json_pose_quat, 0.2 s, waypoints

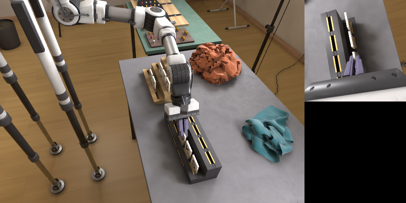R 527 -553 79, -4 -43 -90, -99 11 0, 5. Base. Camera 270 -933 710, 24 65 -72, 94 -34 0
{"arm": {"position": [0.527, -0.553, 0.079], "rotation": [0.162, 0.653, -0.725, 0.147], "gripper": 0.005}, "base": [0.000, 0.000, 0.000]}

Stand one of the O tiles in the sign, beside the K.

{"arm": {"position": [0.526, -0.553, 0.078], "gripper": 0.017}}
